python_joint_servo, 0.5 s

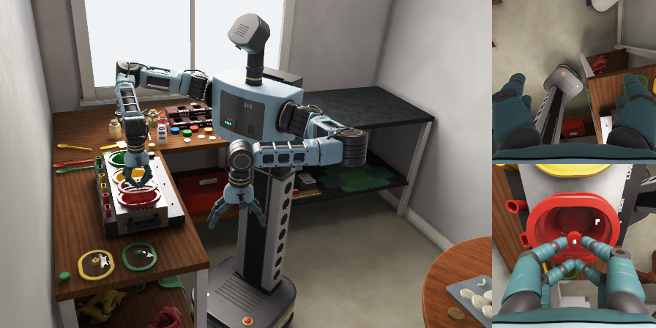R joints 109 54 -119 116 -86 73 90, 427 -209 178, 0 0 -100, -85 52 0, 15, tips 19 -15 130, 19 16 131, -19 5 127, -19 -5 127. L joints 110 60 -108 110 -81 86 3, 448 251 252, 0 0 -100, 70 -71 0, 112, tips 19 76 126, 19 -75 126, -19 -75 126, -19 75 126. Torso joints 753. Base. Camera 1258 835 1013, -71 -50 -49, -60 80 6
right.servo_j([1.895, 0.937, -2.075, 2.018, -1.503, 1.273, 1.572])
right.gripper.move(0.015)
right.move_thumb(0.019, -0.015, 0.130)
right.move_index(0.019, 0.016, 0.131)
right.move_middle(-0.019, 0.005, 0.127)
right.move_ring(-0.019, -0.005, 0.127)
left.servo_j([1.928, 1.045, -1.890, 1.926, -1.407, 1.506, 0.058])
left.gripper.move(0.112)
left.move_thumb(0.019, 0.076, 0.126)
left.move_index(0.019, -0.075, 0.126)
left.move_middle(-0.019, -0.075, 0.126)
left.move_ring(-0.019, 0.075, 0.126)
torso.move(0.753)
base.move(0.000, 0.000, 0.000)

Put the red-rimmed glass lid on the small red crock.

right.servo_j([1.860, 0.888, -2.121, 1.962, -1.489, 1.219, 1.541])
right.gripper.move(0.000)
right.move_thumb(0.019, 0.008, 0.118)
right.move_index(0.019, -0.022, 0.106)
right.move_middle(-0.019, -0.019, 0.110)
right.move_ring(-0.019, 0.020, 0.109)
left.servo_j([1.931, 1.045, -1.888, 1.926, -1.405, 1.509, 0.058])
left.move_middle(-0.019, -0.075, 0.125)
torso.move(0.752)
